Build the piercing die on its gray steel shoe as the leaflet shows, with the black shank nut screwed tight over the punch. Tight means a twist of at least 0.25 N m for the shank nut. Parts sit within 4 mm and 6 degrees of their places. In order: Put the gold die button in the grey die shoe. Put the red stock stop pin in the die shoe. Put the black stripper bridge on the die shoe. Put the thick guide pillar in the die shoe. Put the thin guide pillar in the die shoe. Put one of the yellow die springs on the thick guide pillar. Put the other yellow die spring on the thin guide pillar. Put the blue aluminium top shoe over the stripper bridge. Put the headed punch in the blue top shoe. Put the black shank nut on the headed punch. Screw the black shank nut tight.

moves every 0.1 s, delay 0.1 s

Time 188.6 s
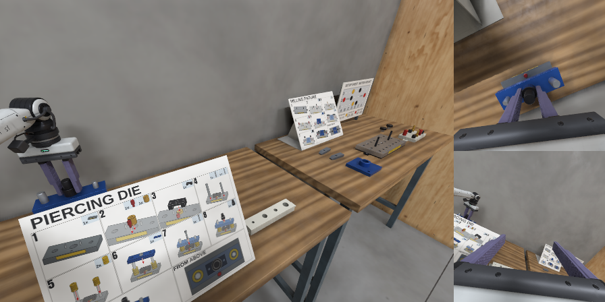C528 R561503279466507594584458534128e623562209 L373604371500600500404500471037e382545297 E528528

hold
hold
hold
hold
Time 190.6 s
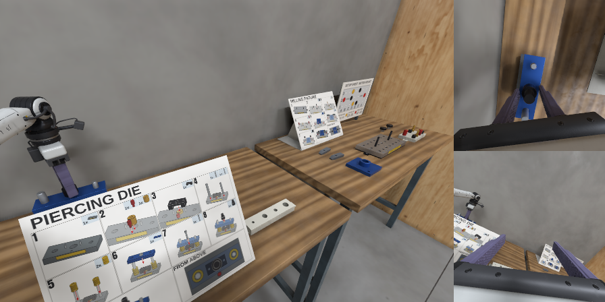C528 R561502279466507594584458534128e623562209 L373603371499600500592501460052e382545297 E528528

L500500500500449500500
L500500500500449500500
L500500500500449500500
L500500500500449500500
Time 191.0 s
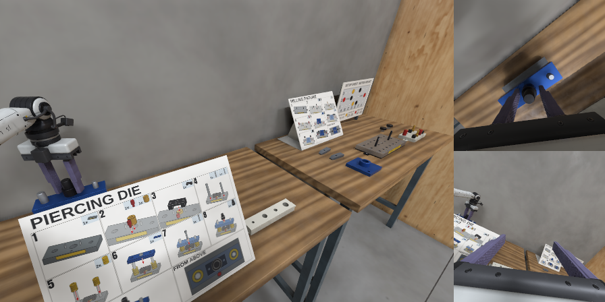C528 R561502279466507594584458534128e623562209 L373603371500600500597500526052e383546298 E528528

L500500500500449500500
L500500500500449500500
L500500500500449500500
L500500500500453501500
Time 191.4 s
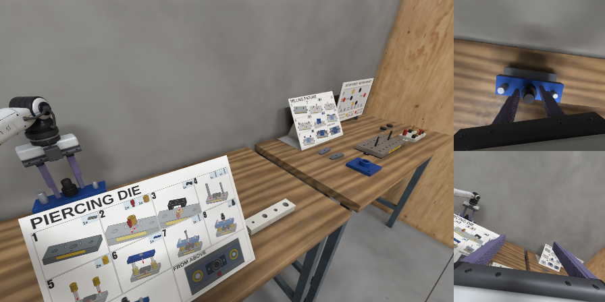C528 R561502279466507594584458534128e623562209 L373603371500600500542500591052e383546298 E528528

L500500500500471501500
L500500500500490500500
hold
hold
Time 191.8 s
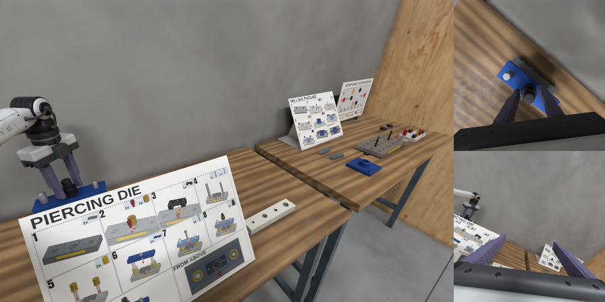C528 R561502279466507594584458534128e623562209 L373603371500600500518500598052e383546298 E528528

hold
hold
L500501500
L500502500
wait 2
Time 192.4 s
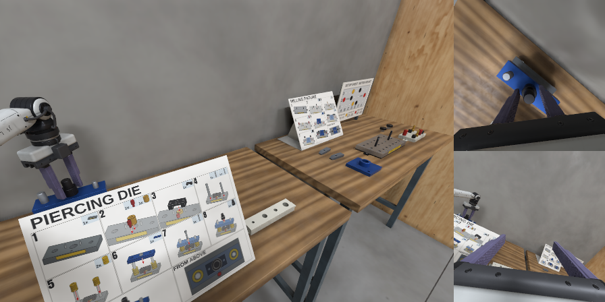C528 R561502279466507594584458534128e623562209 L373604371500600500518500598052e383546298 E528528

hold
L500500500500500500460
L500500500500500500460
L500500500500500500460
hold
L500500500500500500460
L500500500500500500490
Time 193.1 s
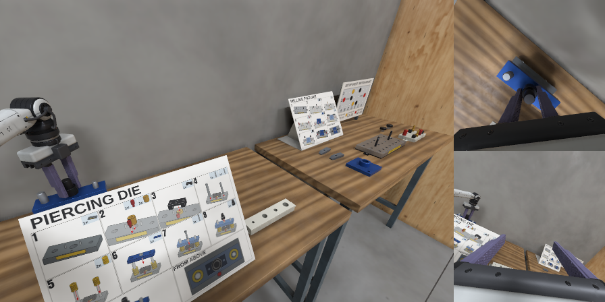C528 R561502279466507594584458534128e623562209 L373604371500600500518500598037e383546298 E528528

L500500500500511500490
L500500500500531500490
L500500500500545500500
L500500500500550500500
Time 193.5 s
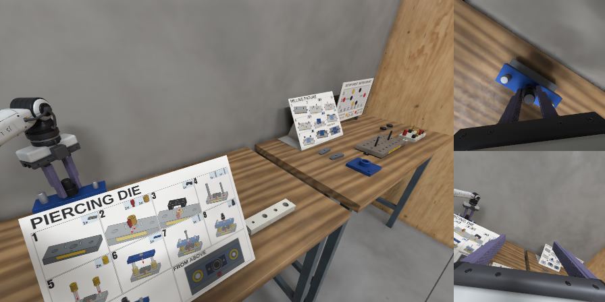C528 R561502279466507594584458534128e623562209 L373604371500600500547500588037e383546297 E528528

L500500500500551500500
L500500500500550500500
L500500500500550500500
L500500500499550500500
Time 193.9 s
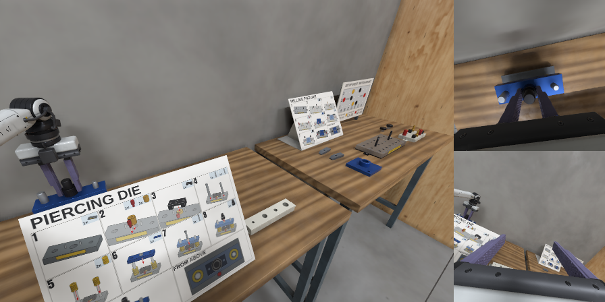C528 R561502279466507594584458534128e623562209 L373604371500600500595500532037e382546297 E528528

L500500500499550500500
L500500500500550500500
L500500500500551500500
L500500500500551500500
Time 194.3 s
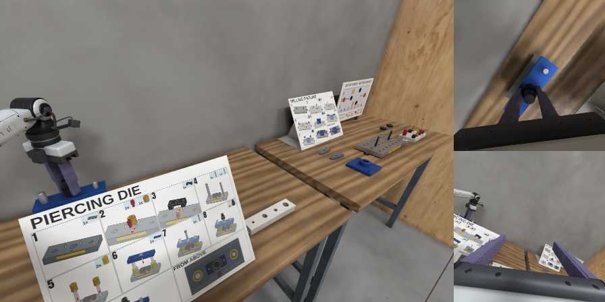C528 R561502279466507594584458534128e623562209 L373604371500600500586500449037e382546297 E528528

L500500500500550500500
L500500500499550500500
L500500500499550500500
L500500500500550500500
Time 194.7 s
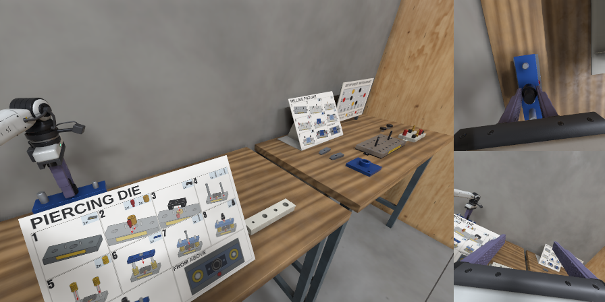C528 R561502279466507594584458534128e623562209 L373604371499600500536500407037e383546297 E528528

L500500500500550500500
L500500500499550500500
L500500500499550500500
L501500499499551500500
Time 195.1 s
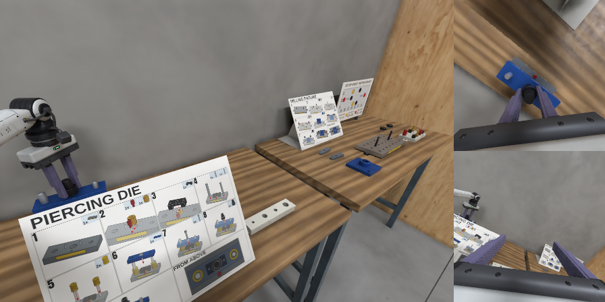C528 R561502279466507594584458534128e623562209 L373604371500600500462500407037e382546297 E528528

L501500499499551500500
L500500499499551500500
L500500500500540500500
L500500500500520500500
